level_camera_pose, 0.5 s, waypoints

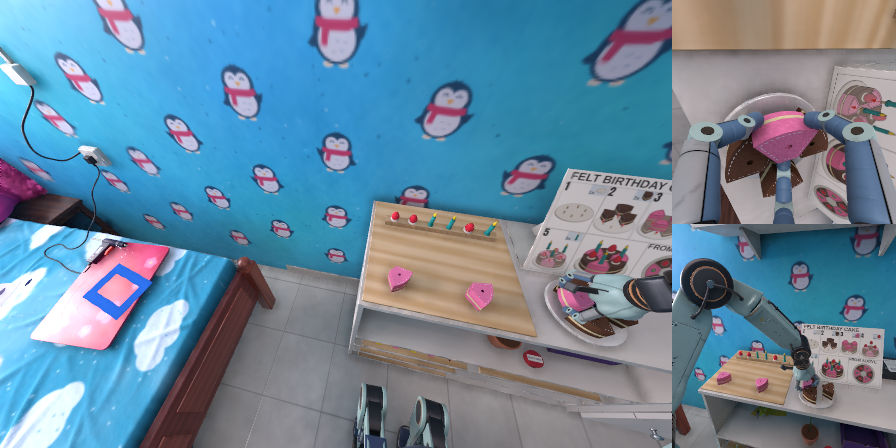R 605 554 219, 15 94 32, 66 -34 67, 53, tips 0 -34 146, 30 17 146, -30 17 146. Base. Camera 615, 0 77 64, 100 0 0
R651638305515594532566466567053t500500500i500500500m500500500 B500500500

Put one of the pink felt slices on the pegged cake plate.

R651640305515594532566466567037t500503499i498499499m502498500
